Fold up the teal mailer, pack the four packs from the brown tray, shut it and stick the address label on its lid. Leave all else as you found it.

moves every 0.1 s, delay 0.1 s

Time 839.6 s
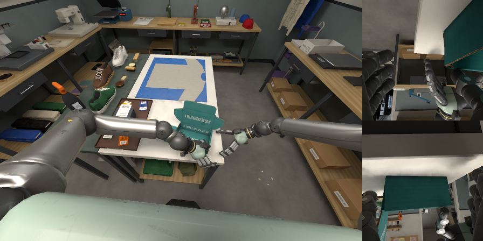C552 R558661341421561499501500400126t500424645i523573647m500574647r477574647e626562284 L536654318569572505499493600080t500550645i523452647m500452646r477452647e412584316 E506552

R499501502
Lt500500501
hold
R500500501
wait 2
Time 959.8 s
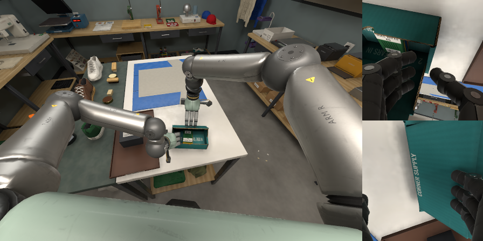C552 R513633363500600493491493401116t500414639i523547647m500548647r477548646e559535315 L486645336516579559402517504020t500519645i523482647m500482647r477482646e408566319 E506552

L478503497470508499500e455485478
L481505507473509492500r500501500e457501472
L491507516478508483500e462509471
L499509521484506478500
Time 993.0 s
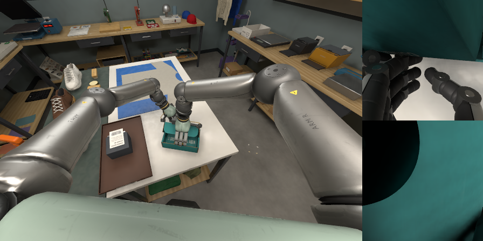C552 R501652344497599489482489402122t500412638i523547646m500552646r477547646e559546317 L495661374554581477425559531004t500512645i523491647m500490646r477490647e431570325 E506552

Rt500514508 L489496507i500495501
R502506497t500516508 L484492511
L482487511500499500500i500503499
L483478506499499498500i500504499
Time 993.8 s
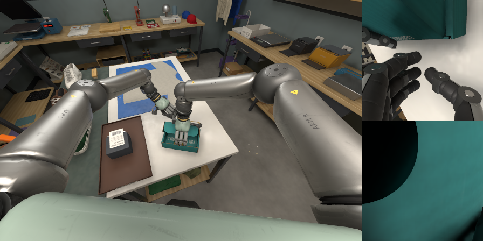C552 R501651345497599490482490402118t500416641i523547646m500552646r477547646e559546317 L484648378557579477427562530004t500512645i523489647m500490646r477490647e424562325 E506552

L496469482499500498500
L499474478
L501480476
L503489477
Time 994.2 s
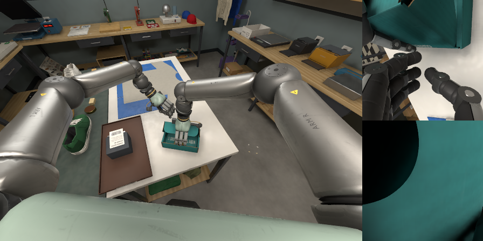C552 R501651345497599490482490402118t500416641i523547646m500552646r477547646e559546317 L482635372560577477429564529004t500512645i523489647m500490646r477490647e410558322 E506552

L504497480
L502502483
L500504487
L499505489
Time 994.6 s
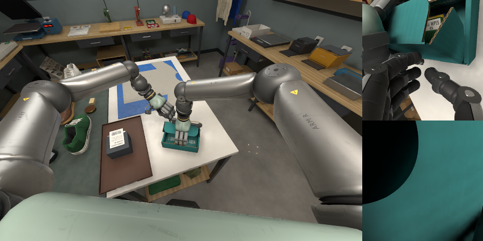C552 R501651345497599490482490402118t500416641i523547646m500552646r477547646e559546317 L483632363560577476429564529004t500512645i523489647m500490646r477490647e402559318 E506552

L498507488
L498508488499501501500
L499509487i500501500
Rt500494496 L499510487i500502500
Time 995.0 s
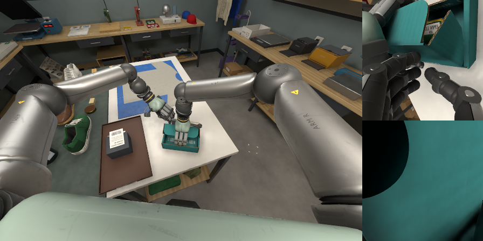C552 R501652344497600491482491402117t500417642i523547646m500552646r477547646e559546317 L482633361560577477429564529004t500512645i523488647m500490646r477490647e399560316 E506552

Rt500490493 L499510489i500503500
Rt500489492 L499506492
Rt500494496 L499507490i500504499
Rt500503502 L500508489
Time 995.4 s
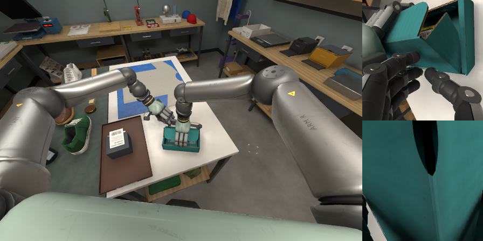C552 R501653343497599487483487402124t500410637i523547646m500552646r477549646e558547316 L481636357560577476429564529004t500512645i523488647m500490646r477490647e397562314 E506552

Rt500512508 L500507491i500504499
Li500504499
Rt500508505
Rt500511507 L500502498
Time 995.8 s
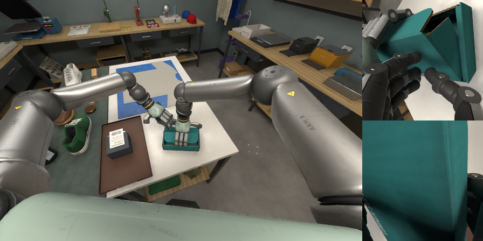C552 R501653343498599487483487402124t500410637i523547646m500552646r477551646e558547317 L481639354559577476429564529004t500512645i523489647m500490646r477490647e395563313 E506552

Rt500515508
Rt500517509
Rt500518509 L500503496i500505498
L500504495
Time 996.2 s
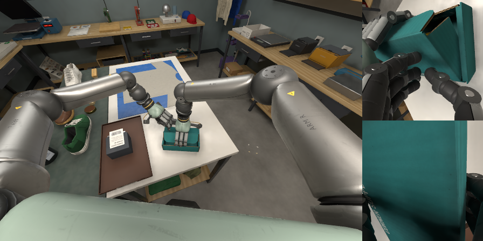C552 R501653344498599487482487402119t500415640i523547646m500552646r477551646e558547317 L481639354559577475429564529004t500512645i523490647m500490646r477490647e395563313 E506552

L500507494
L500508493
L500509492
Rt500491494 L500511492
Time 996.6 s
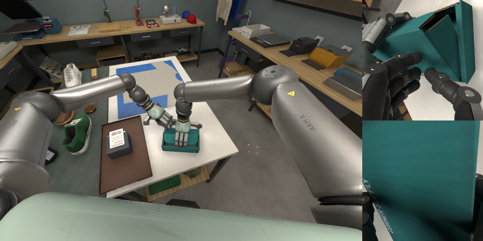C552 R501653344498599488482488402115t500419643i523547646m500552646r477552646e558547317 L481640353560576476429564529004t500512645i523490646m500490646r477490647e394564312 E506552

Rt500488492 L500512491i500504500
Rt500486491 L500511493
Rt500492494 L501509494
Rt500501500 L501507495i500502500
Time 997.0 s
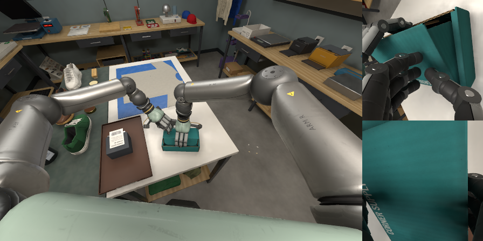C552 R501653343498599487482486403125t500410637i523547646m500552646r477552646e558547316 L481644350559577475429564529004t500512645i523492646m500490646r477490647e394566311 E506552

Rt500505503 L501507494500500500500i500500501
Rt500509506 L501506495i500497501
Rt500514508 L501504496t500502502
Rt500514508
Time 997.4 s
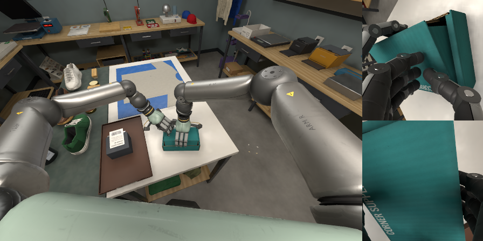C552 R501653343498599486482486403125t500409636i523547646m500552646r477553646e558547316 L481646349559577476429564529001t500509643i523493647m500490646r477490647e393568311 E506552

Rt500514508 Lt500505503
R501499498500500500500t500513508 L501499499i500499500
Rt500513508 Lt500507503
Lt500507503
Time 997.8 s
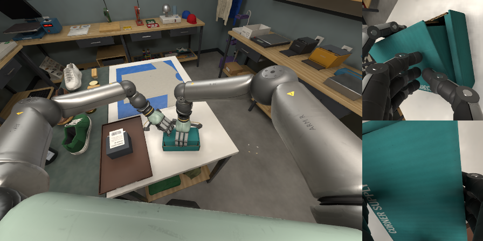C552 R502653344498599487482487402121t500413639i523547646m500552646r477554646e558547316 L480646349559577476429564529000t500508644i523491647m500490646r477490647e393567310 E506552

Lt500507503
Lt500508503
hold
Lt500509503
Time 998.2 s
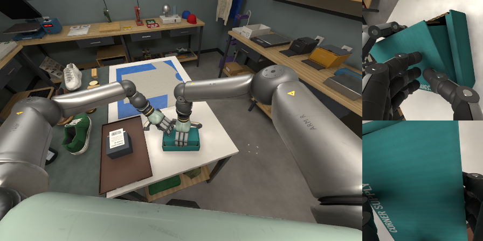C552 R502653344498599488482488402120t500414640i523547646m500552646r477554646e558546317 L480646349559577476429564529001t500509644i523490647m500490646r477490647e393567311 E506552

L502499500
L502500500t500510503
L501503499
L501505498
hold
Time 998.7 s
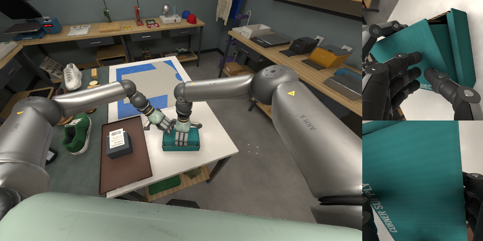C552 R501653344498599488482488402120t500414640i523547646m500552646r477555646e558546317 L481646349559577476429564529003t500511645i523490647m500490646r477490647e393567311 E506552

L501504498
Lt500510504
hold
R501497498 Lt500511504
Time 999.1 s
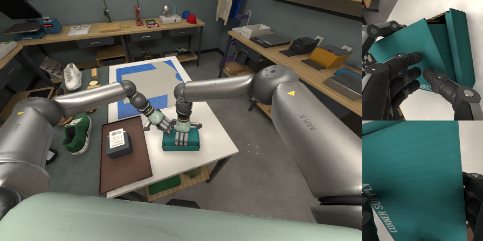C552 R502653344498599488482488402120t500414640i523547646m500552646r477554646e558546317 L480647350559577476429564529002t500510644i523490647m500490646r477490647e393568311 E506552

R501488497 Lt500512504
R503478497
R508469498t500495497 Lt500512504
R517465499499503500500t500490494
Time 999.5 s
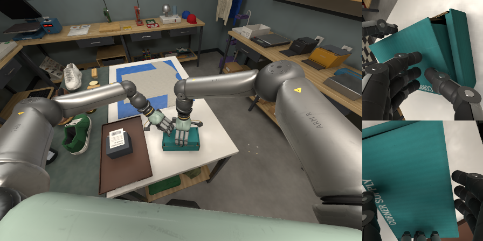C552 R502647343498599487483487402112t500422645i523547646m500552646r477551646e559544317 L481647349559577476429564529005t500513645i523490647m500490646r477490647e393568311 E506552

R528465499500509500500t500491494 L501500499
R533472499501513499500t500497497
R522485499500509499500t500500499 Lt500505502
L500501499t500504501
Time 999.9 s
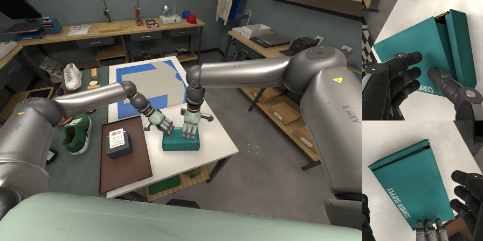C552 R513634343497599488470488405120t500414639i523547646m500552646r477547646e572535315 L481647349559577476429564529009t500517647i523490647m500490646r477490647e393568311 E506552

R499500499 L499501499t500502501
Lt500501500
Rt500500501 Lt500500499
hold
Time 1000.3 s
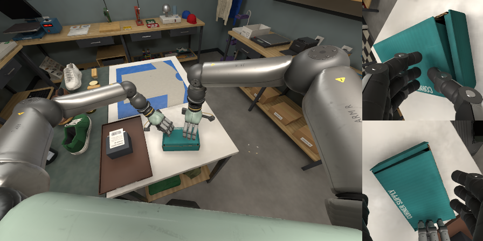C552 R513634343497599487469487406120t500414639i523547646m500552646r477547646e573535314 L481647349559577476429564529008t500516647i523490647m500490646r477490647e393568310 E506552

Lt500499500
R500499499t500500499 L502498499t500499500
R503498499500501501500t500500499 Lt500498500
R519495499500512500500t500500499 L501501497500499500500t500497500
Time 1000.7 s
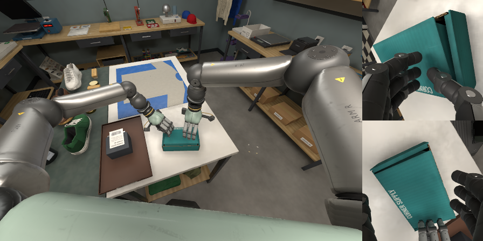C552 R513633343497599487469487406120t500414640i523547646m500552646r477547646e573535314 L481647349559577476429564529007t500515646i523490647m500490646r477490647e393568310 E506552

R537492499501524498500e534493491 L501504494500498500500t500497499
R545491499502529497500e536488488 L501505492500497500500
R542491499502527497500t500500501e532492488 L500506491500496500500
R533493498502522498500t500501501e528498489 L499506491500494500500
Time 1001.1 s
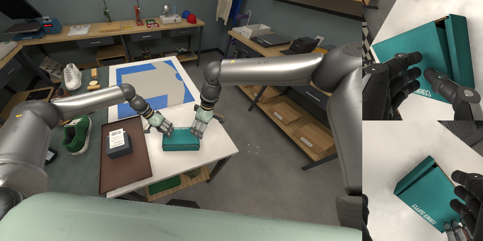C552 R528630343496599491439490421120t500414639i523547646m500552646r477547646e585532311 L480649347560577478428564527002t500510644i523490647m500490646r477490647e391569309 E506552

R526494499502518498500t500500501 L497507491500493500500
R514496500501511499500 L497507491500494500500
R505498500 L497506491500494500500t500504502
L498504493500495500500
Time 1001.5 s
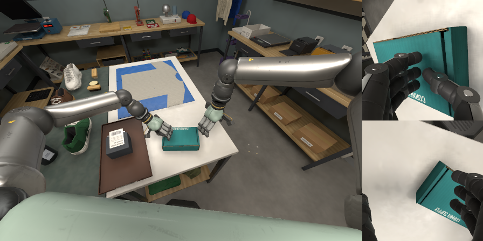C552 R537628344496600494423493437121t500413640i523547646m500552646r477547646e595531307 L479652345562577483426564520001t500509644i523490647m500490646r477490647e387571305 E506552

L498504494500496500500t500505503
Lt500506503
Lt500506503
Lt500507503
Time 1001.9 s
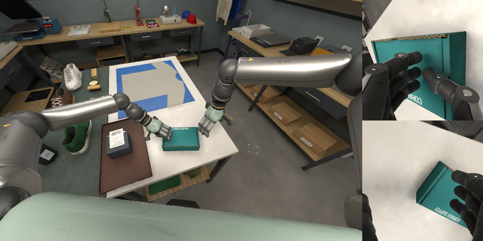C552 R537629344496600494423493436121t500414640i523547646m500552646r477547646e595531307 L479652343563577487425564517001t500509644i523490647m500490646r477490647e384573302 E506552

Lt500508503
R500500499t500512505i500497501m500497500r500497500 L500501498t500509503i500499500m500499501r500499500
R499501502499502504500t500516505i500494501m500494500r500494500 L500494498t500514502i500496500m500495501r500495500
R498502506498504507500t500517504i500491501m500491501r500491501 L500485498t500519502i500492500m500492501r500492500
R497502509497505509500t500514501i500489500m500489500r500489500 L501475499t500517501m500493500
R497503510497506511500t500513500i500488500m500488500r500488500 L500467499t500505499
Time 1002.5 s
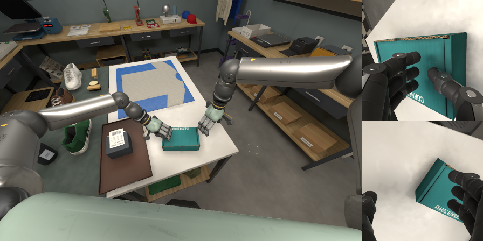C552 R536629345491599492422488439102t500427645i523542647m500547646r477542646e597533306 L479650343563577486425564517015t500519646i523487647m500486647r477487647e383571302 E506552

R496504511497507512500t500512500i500488500m500488500r500488500 L495462497500499503500t500497499
R496504511497508513500t500512500i500488500m500488500r500488500 L488459495501499508500t500494499
R495504513496509515500t500512500i500495500m500488500r500494500 L476466492502498515500
R495505514496509516500t500513500i500495500m500489500r500495500 L464474489504497521500e494470500
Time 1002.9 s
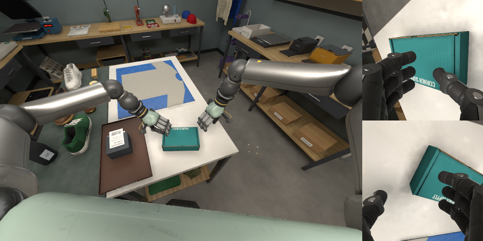C552 R534631350475596489420473447078t500440645i523530647m500535647r477530646e601539305 L477636342560579487423562516024t500524646i523482647m500482647r477482647e380564301 E506552

R495505515496509516500t500513500i500496500m500495500r500496500 L458478488504496525500e497464501
R494505515496509516500t500513500m500496500r500497500 L457480488504496525500
R494505515496510516500t500512500i500498500 L460482488504497524500e504458505
R494506515496510516500t500512500 L464485489503497522500e508455506
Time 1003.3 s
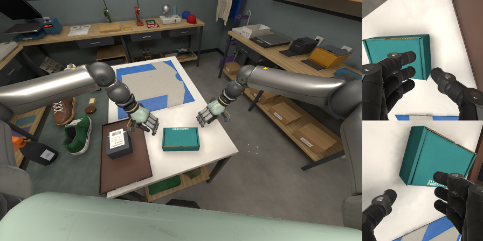C552 R531633357452587488422452460053t500454645i523523647m500524647r477523646e604548304 L461626338534594495407534514021t500521645i523482647m500482647r477482647e377552300 E506552

R495504515496510517500t500512500 L469485491502497519500e510464506
R494503515496510517500t500512500 L476489492502497515500e510473505
R493503514496510516500t500506500 L486494495501499509500
R493503514496509516500t500507498i500496499m500496499r500496499 L495497497500500504500
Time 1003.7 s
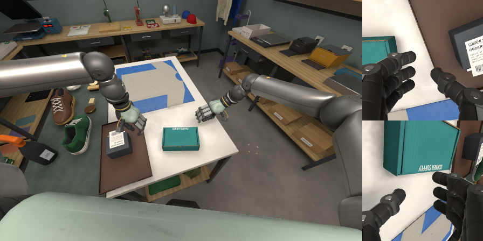C552 R527635365429570492433429476036t500468645i523522647m500522647r477522646e606559302 L445619334503600500401503510021t500520645i523482647m500482647r477482647e379535301 E506552

R493503515496509516500t500502499i500500501m500499500r500499500
R493502514496510516500t500505500i500501500
R493502513496509515500t500506499i500498500m500498500r500498500
R494502511497508514500t500500501i500501499m500501500r500501500
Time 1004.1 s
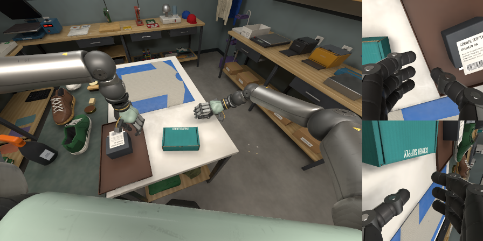C552 R525636371415553497448416488030t500473644i523521647m500521646r477521646e605570300 L443618333500600500400500510021t500520645i523482647m500482647r477482647e380534301 E506552

R494501510497508513500t500500501
R496501509497507511500t500500501i500502500
R495501508497506510500t500501500
R495501507498505509500
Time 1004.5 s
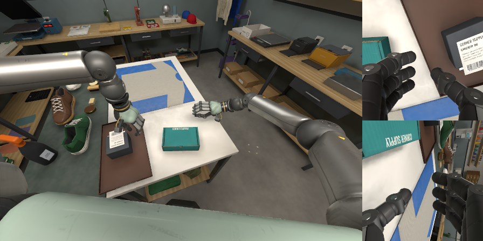C552 R522636377406534506466406499029t500475645i523522646m500521646r477521646e602579298 L443618333500600500400500510021t500520645i523482647m500482647r477482647e380534302 E506552

R498500503499503505500 L500500499
R500499500
hold
hold
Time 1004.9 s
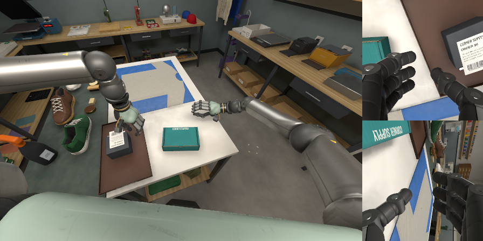C552 R521637379404526510474403503028t500476645i523522646m500522646r477522646e600583298 L443619333500600500400500510021t500520645i523482647m500482647r477482647e380534302 E506552

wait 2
R499498499
L501499500
hold
R500499498
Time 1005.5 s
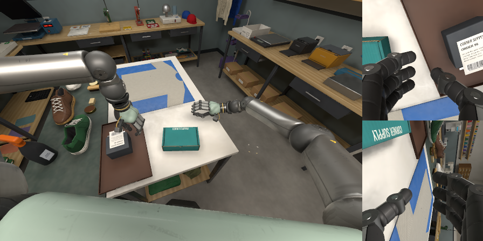C552 R520637379404526510474403503028t500476645i523522646m500522646r477522646e600583298 L444619334500600500400500510021t500520645i523482647m500482647r477482647e381534302 E506552

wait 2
B500500503
B500500513
B500500527
B500500541
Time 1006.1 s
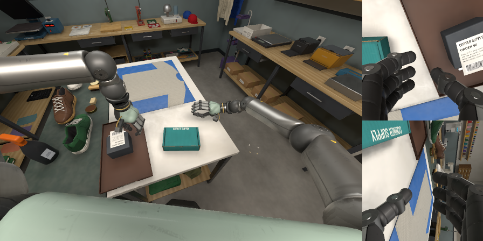C552 R520637379404526510474403503028t500476645i523522646m500522646r477522646e599583298 L443619334500600500400500510021t500520645i523482647m500482647r477482647e380534302 E506552

B500500553
B500500563
B500500568
B500500573
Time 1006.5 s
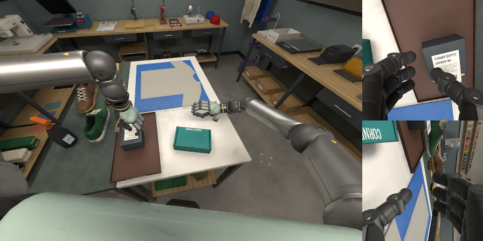C552 R520637379404526510474403503028t500476645i523522646m500522646r477522646e600583298 L443619334500600500400500510021t500520645i523482647m500482647r477482647e381534302 E506552

B500500573
B500500571
B500500566
B500500559
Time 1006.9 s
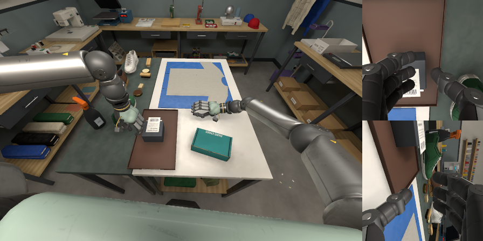C552 R520637379404526510474403503028t500476645i523522646m500522646r477522646e598583300 L444619334500600500400500510021t500520645i523482647m500482647r477482647e379534299 E506552

B500500548
B500500537
B500500523
hold
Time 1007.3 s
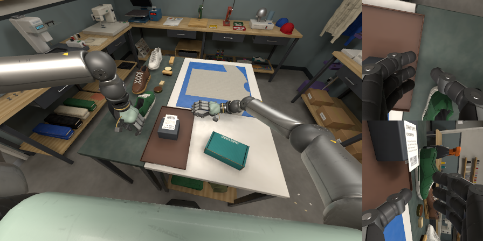C552 R520637379404526510474403503028t500476645i523522646m500522646r477522646e600583298 L444619334500600500400500510021t500520645i523482647m500482647r477482647e381534302 E506552

hold
hold
hold
hold
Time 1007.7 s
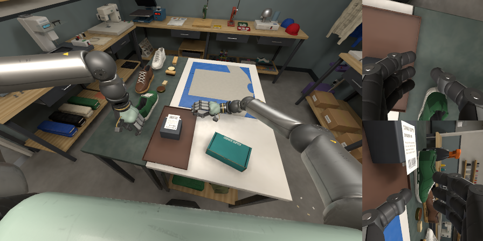C552 R520637379404526510474403503028t500476645i523522646m500522646r477522646e600583298 L444619334500600500400500510021t500520645i523482647m500482647r477482647e380534302 E506552

R498500498
R493509499
R486520499500501500500
R479527500
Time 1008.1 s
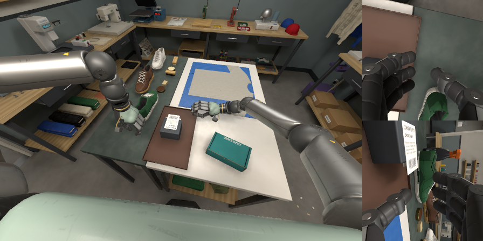C552 R520637379404526510474403503028t500476645i523522646m500522646r477522646e598584298 L444619334500600500400500510021t500520645i523482647m500482647r477482647e381534302 E506552

R476528501
R477523501
R481515500
R489507499
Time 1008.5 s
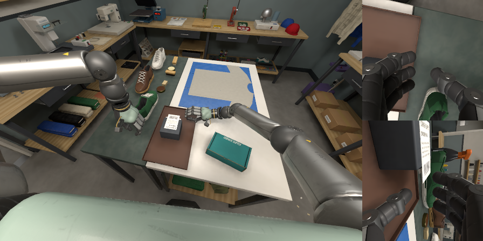C552 R510650380404526511474403503028t500476645i523522646m500522646r477522646e587589301 L444619334500600500400500510021t500520645i523482647m500482647r477482647e381534302 E506552

hold
hold
hold
hold
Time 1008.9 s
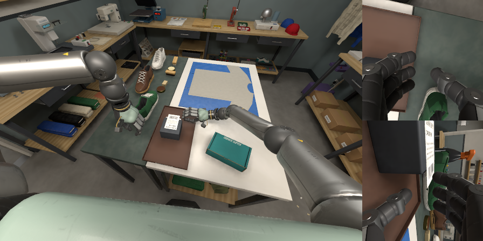C552 R507652381404526511474403503028t500476645i523522646m500522646r477522646e584590301 L444619334500600500400500510021t500520645i523482647m500482647r477482647e381534302 E506552

hold
R495499499
R490499500
R486498500
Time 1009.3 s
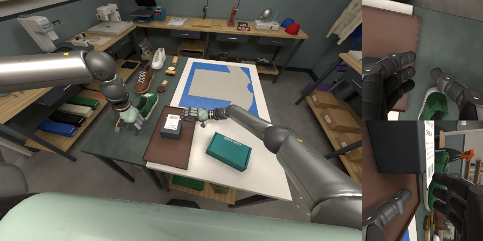C552 R505652381404526511474403503028t500476645i523522646m500522646r477522646e583591302 L444619334500600500400500510021t500520645i523482647m500482647r477482647e381534302 E506552

R483498500
R483498500
R484498500
R488498500500501500500
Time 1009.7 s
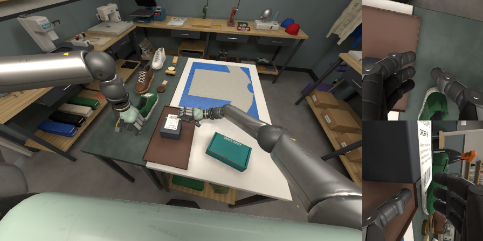C552 R498652382404526511474403503028t500476645i523522646m500522646r477522646e578591303 L444619334500600500400500510021t500520645i523482647m500482647r477482647e381534302 E506552

R491498499
R495499498
hold
hold
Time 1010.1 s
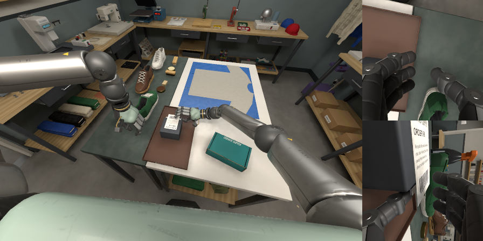C552 R495652382404526511474403503028t500476645i523522646m500522646r477522646e576591303 L444619334500600500400500510021t500520645i523482647m500482647r477482647e381534302 E506552

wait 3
R502498497
hold
R502499498
hold
